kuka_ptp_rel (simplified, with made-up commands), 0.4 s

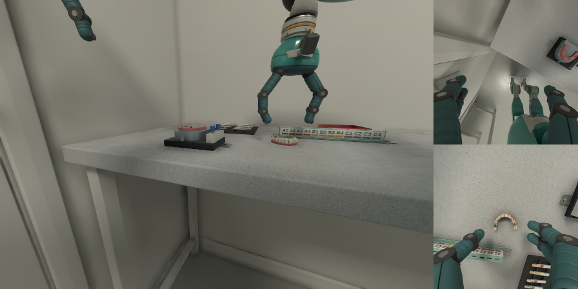R joints 121 74 -78 107 104 -90 -16, 496 -202 62, 0 0 -100, 23 97 0, 73, tips 0 -45 146, 12 45 147, -12 45 146. L joints 162 -17 111 106 61 100 -146, 452 231 192, 0 0 -100, 0 -100 0, 126, tips 0 75 145, 12 -74 147, -12 -74 147. Torso joints 368. Base. Camera 186 -10 80, 96 -10 -24, -11 -99 0

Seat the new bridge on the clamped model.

R: PTP_REL {A1 -2.49, A2 -0.24, A3 -0.59, A4 0.22, A5 -2.11, A6 2.14, A7 -0.54}
R: GRIP(64.1)
R: SET_thumb({thumb_x 0.0, thumb_y 4.8, thumb_z 0.0})
R: SET_index({index_x 0.0, index_y -3.0, index_z 0.1})
R: SET_middle({middle_x 0.0, middle_y -3.8, middle_z 0.0})
